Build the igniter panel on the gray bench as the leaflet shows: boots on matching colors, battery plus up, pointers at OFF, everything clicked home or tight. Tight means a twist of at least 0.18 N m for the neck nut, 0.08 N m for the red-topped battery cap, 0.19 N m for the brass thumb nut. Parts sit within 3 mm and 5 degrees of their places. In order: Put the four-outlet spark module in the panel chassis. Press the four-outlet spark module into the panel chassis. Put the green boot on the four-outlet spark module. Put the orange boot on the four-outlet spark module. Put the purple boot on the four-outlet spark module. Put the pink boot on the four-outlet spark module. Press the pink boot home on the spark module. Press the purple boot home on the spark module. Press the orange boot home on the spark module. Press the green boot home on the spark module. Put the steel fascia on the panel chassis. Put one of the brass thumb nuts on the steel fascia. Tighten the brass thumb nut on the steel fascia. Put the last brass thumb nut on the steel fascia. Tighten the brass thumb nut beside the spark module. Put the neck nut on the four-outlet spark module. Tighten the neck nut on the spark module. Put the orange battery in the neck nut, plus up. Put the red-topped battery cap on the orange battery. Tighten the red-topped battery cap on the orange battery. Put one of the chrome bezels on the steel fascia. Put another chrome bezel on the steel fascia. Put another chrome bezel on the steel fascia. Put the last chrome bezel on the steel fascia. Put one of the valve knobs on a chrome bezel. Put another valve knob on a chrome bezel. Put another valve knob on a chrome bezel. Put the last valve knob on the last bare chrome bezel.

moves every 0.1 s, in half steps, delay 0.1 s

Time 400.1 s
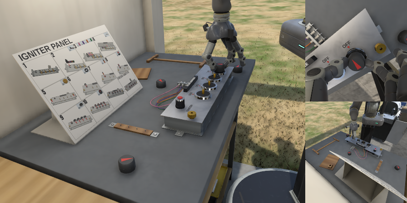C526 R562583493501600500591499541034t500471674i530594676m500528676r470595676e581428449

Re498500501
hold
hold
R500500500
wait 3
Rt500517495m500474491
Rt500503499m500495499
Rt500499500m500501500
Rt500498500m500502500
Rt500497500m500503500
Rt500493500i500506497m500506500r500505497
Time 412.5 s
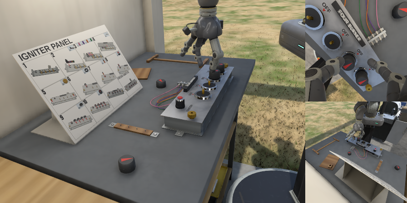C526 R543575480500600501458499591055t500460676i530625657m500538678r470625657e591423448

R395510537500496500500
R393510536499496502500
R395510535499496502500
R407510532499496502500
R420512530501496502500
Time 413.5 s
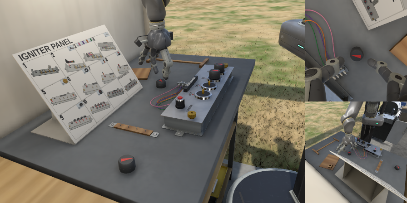C526 R501587494500600501453499588055t500460676i530625657m500538678r470625657e559446455

R501508498
hold
hold
R501508502502502501500
R501518504
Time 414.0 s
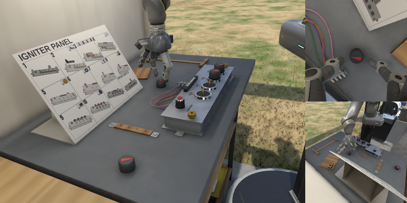C526 R501589494500600501452499588055t500460676i530625657m500538678r470625657e558447456

R499528502
R500532500
R500526500
R500516500
hold
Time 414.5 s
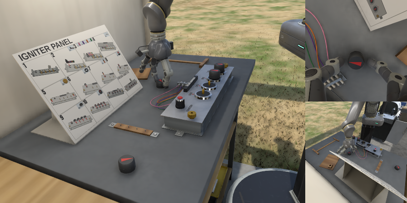C526 R501596495500600501453499588055t500460676i530625657m500538678r470625657e554451457

hold
hold
Rt500508500m500491500
Rt500512500m500487500
Rt500512500
Rt500504499i500499501m500494498
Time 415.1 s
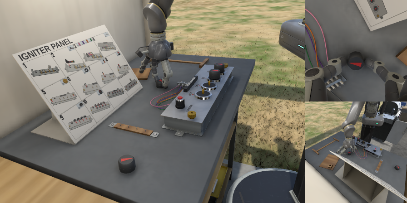C526 R501596495500600501453499588039t500467676i530625657m500530679r470625657e554452457

Rt500511496i500495505m500481493r500497503
Rt500521492i500493506m500466485r500494505
Rt500528489i500493506m500459480r500492506
Ri500492506m500460481r500492506
Rt500528490i500492506m500459481r500492506
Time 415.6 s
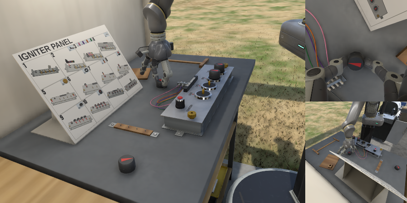C526 R501596495500600501453499588034t500469675i530618663m500527677r470618663e554452457

Rt500527490i500492506r500492505
Ri500492505r500492505
Ri500492505r500492505
R500496500i500493504r500492505
R500488500i500492504r500492505
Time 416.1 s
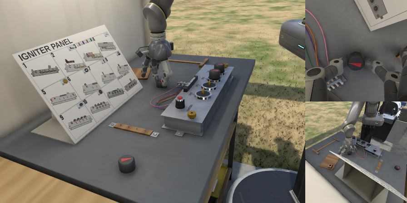C526 R501596495500600501453499588034t500470675i530606671m500527677r470606670e554452457

R502472501r500491504
R502450499500502500500i500494503r500494503
R509432492500514500500i500494503r500495502
R520424483500532500500
R533432475500550500500
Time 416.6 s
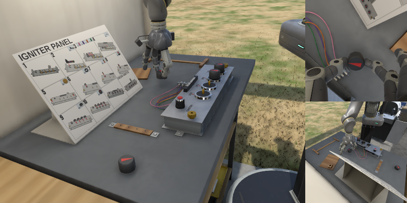C526 R503584494499600501460498592034t500470675i530597676m500527677r470596676e559445455

R544450465498568499500
R553472458498582499500
R561488450499594498500
R564496447499600498500
R564498447498602499500
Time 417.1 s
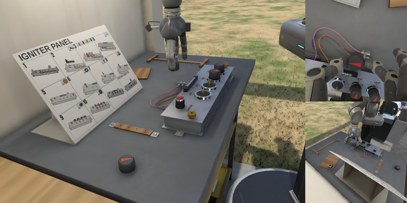C526 R517574482500600501534500594034t500470675i530595676m500527677r470595676e571435441

R566500447499602498500
R566500449501602498500
R566500449501602498500
R564500448499600498500
R558502455499588498500
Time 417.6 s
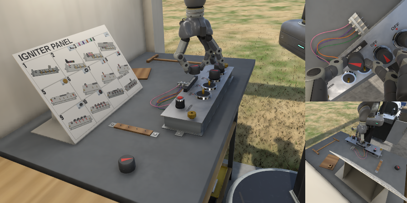C526 R535574468500600500597500523034t500470675i530595676m500527677r470595676e582430425

R549502463501574498500
R536506471501556498500
R522516482501534498500
R511518493499516498500
hold
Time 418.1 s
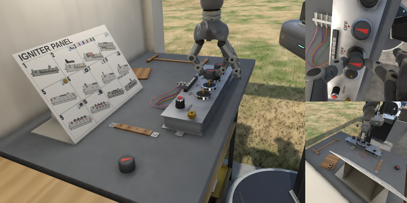C526 R545576459500600500595500468034t500470675i530595676m500527677r470595676e588430414

hold
hold
hold
R498506499
R498512499502500501500
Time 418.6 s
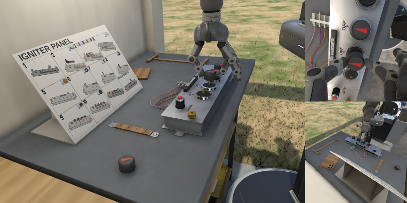C526 R545577459501600499595499468034t500470675i530595676m500527677r470595676e587431414

R500512500
R501512498
R500514500
R500516500
R500518500
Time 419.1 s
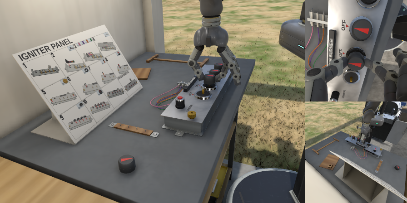C526 R545581459501600500595499468034t500470675i530595676m500527677r470595676e584433413

R502520501
R500520500
R500524500
R502512501
R502502499
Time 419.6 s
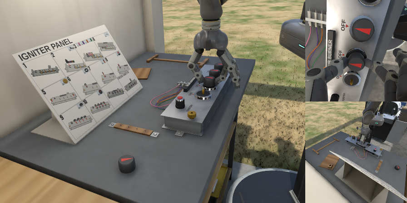C526 R545583459500600500595500467034t500470674i530595676m500527677r470595676e581434413

R502502499
R502502501
hold
hold
R500500500
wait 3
Rt500517495m500474491
Rt500503499m500495499
Rt500499500m500501500
Rt500498500m500502500
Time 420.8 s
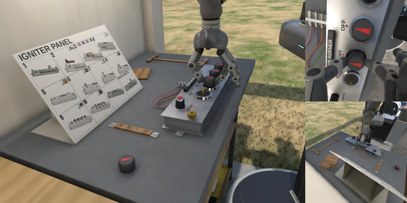C526 R545582459501600500595499468037t500468675i530595676m500529677r470595676e582434413

Rt500497500m500503500
Rt500494500i500505497m500506500r500505497
Rt500491500i500517491m500509500r500516492
Rt500493501i500520488m500507501r500517491
Rt500496501i500516490r500520488
Ri500514490r500513490
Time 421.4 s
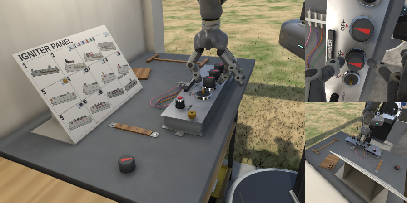C526 R545582459501600500595499468054t500460675i530611668m500538678r470610668e582434413

Ri500511492r500511491
R500496500r500507494
R500486500i500503497
R501468498i500502498
R495456490500498500500
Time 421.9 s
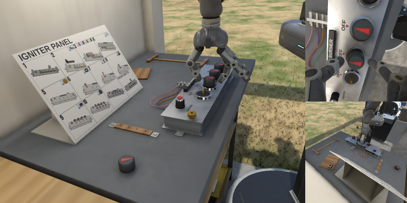C526 R545580459501600500595499468056t500459676i530623658m500539678r470624658e583433413

R482462476500494500500
R467478458500488500500
R448494436501480498500
R435502417501474498500
R429506409500472500500
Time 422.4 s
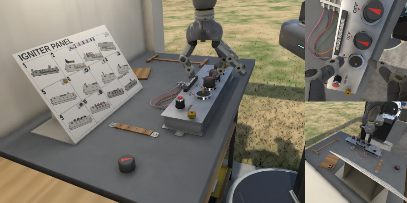C526 R536573448501600500598499479056t500459676i530624657m500539678r470624657e590432408

R428506407499472502500
R428504407498472501500
R426504406498472501500
R426506406499472502500
R426506406499472502500
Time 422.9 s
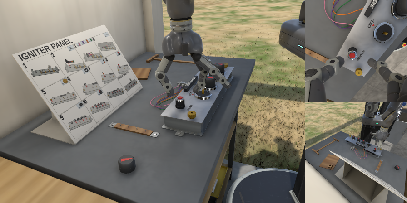C526 R516575422501600501600499506056t500459676i530624657m500539678r470624657e586440397

R428506407498472501500
R428506407498472501500
R426504408499472502500
R426504406499472502500
R428506409498472501500
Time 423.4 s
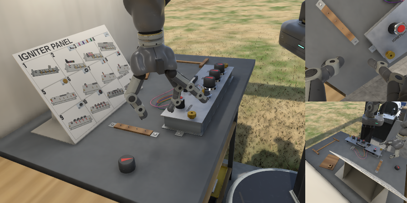C526 R495576395501600501594498533056t500459676i530624657m500539678r470624657e579453388

R432508414498474501500
R440510423498478501500
R450518439498482501500
R463534455498486501500
R475544473497492503500
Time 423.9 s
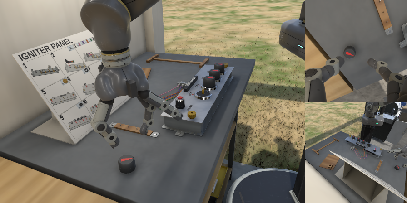C526 R479580374502600501585498553056t500459676i530624657m500539678r470624657e568468385

R489544488499496504500
R497532497
R500516500
hold
R499498502498500499500
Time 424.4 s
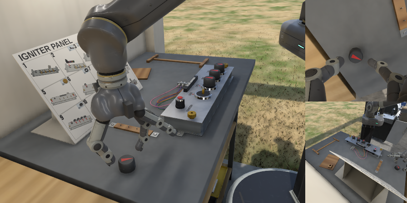C526 R477589372501600501583499555056t500459676i530624657m500539678r470624657e564476383

hold
hold
R500510500
R500520500
R500528500
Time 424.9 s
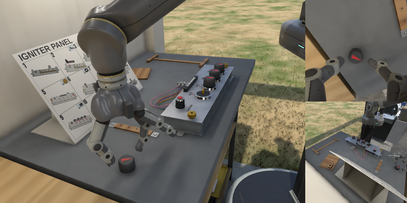C526 R476590372501600500583499555056t500459676i530624657m500539678r470624657e564476384

R502532501
R502526501
R499516502
hold
hold
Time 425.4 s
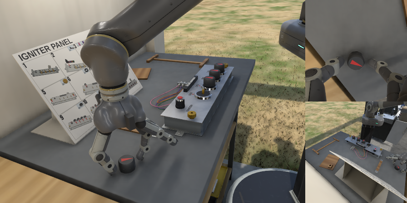C526 R476596372501600500583499555056t500459676i530624657m500539678r470624657e562480383

hold
R500500500t500509500m500491500
Rt500512500m500487500
Rt500512500m500487500
Rt500504499i500499500m500494498
Rt500512496i500495504m500481493r500495504
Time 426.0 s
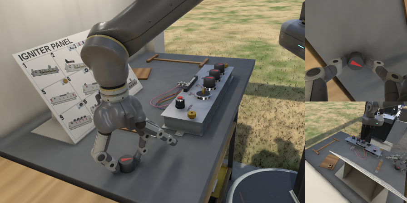C526 R476596372501600500583499555038t500468676i530624657m500529679r470624657e562480383

Rt500522492i500493506m500466485r500493506
Rt500529489i500492506m500459481r500492506
Rt500528489i500492506r500492506
Rt500528489i500492506m500459481r500492506
Ri500492505r500492505
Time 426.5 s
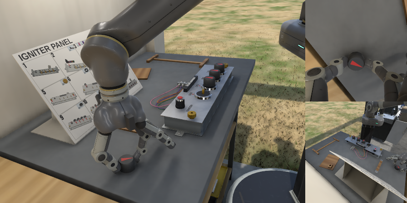C526 R476596372501600500583499555034t500470675i530615664m500528677r470616664e562480383

Ri500492505r500492505
Ri500492505r500492505
R500494500i500492505r500492505
R500488500i500492504r500492505
R502472501i500492504r500492504
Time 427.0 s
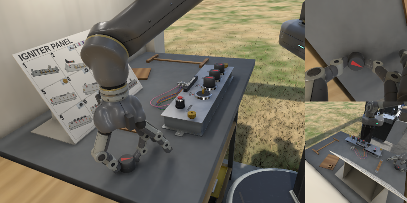C526 R476596372501600500583499555034t500470675i530604672m500528677r470604672e562480383

R501454502502498501500i500493503
R506436508502492501500
R518426518500482500500r500497501
R529430534500466500500
R540446548501452498500
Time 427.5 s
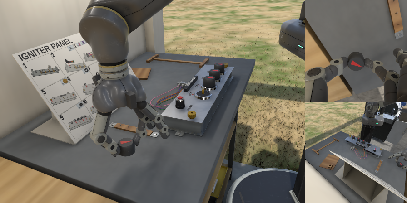C526 R478582374500600501579500561034t500470675i530595676m500528677r470596676e566470385

R552468562501438498500
R561486575501426498500
R567494581501420498500
R569498582501418498500
R569500582501416498500
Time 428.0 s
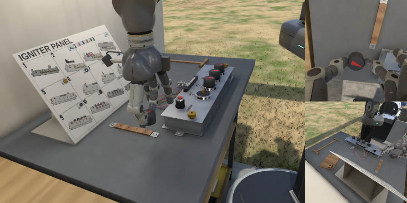C526 R493574391500600500528500596034t500470675i530595676m500528677r470594676e574448397

R571498582501416498500
R571498582501418498500
R569498582501416498500
R569500584501416498500
R569500584502416499500
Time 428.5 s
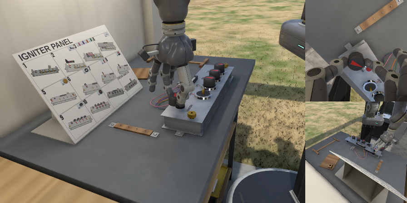C526 R513574414499600500449500586034t500470675i530595676m500528677r470594676e581433418

R569500582502420499500
R566498577501422498500
R559500568501430498500
R547500558501442498500
R534506540501460498500
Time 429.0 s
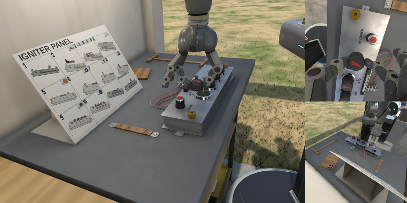C526 R531574436499600500404499527034t500470675i530595676m500528677r470594676e589424435

R520516523501476498500
R509516513502488499500
R503508505
hold
hold
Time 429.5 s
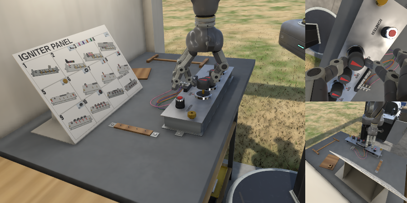C526 R536577442499600501400499505034t500470675i530595676m500528677r470594676e590424439

hold
R502506501
R502512501500498500500
R502512501
R499510502
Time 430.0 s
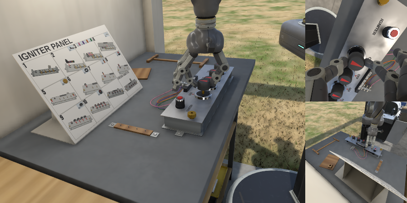C526 R537578442499600501400499505034t500470675i530595676m500528677r470594676e588424439

R500512500
R500518500
R502520501
R502520501
R502520501
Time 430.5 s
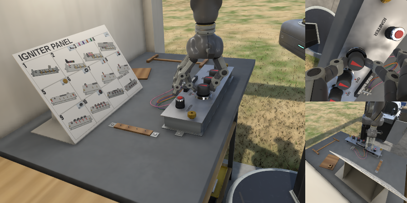C526 R537582442499600501400499504034t500470675i530595676m500528677r470594676e585426439

R500524500
R500514500
R502502501
R502502501
hold
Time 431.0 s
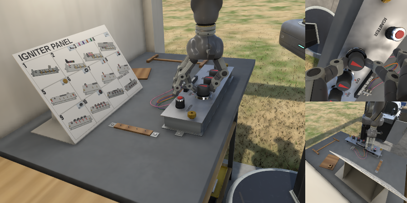C526 R537582442499600501400499504034t500470675i530595676m500528677r470594676e584426439

hold
R500500500
hold
hold
hold
R500500500
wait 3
Rt500520494m500470489
Rt500506499m500491498
Rt500499500m500501500
Rt500498500m500502500
Rt500497500m500503500
Rt500496500i500502499m500504500r500502499
Rt500491500i500514492m500508500r500515492
Rt500493500i500520489r500517491
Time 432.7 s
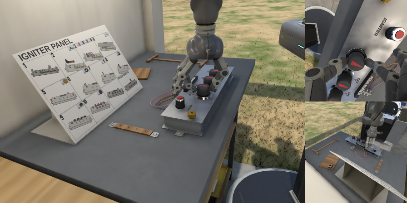C526 R537582442499600501400499504042t500466675i530595676m500532678r470594676e584426439

Ri500518490m500504500r500517490
Ri500513491r500515490
Ri500511491r500513490
R502498501i500509493r500510492
R502488501r500506495
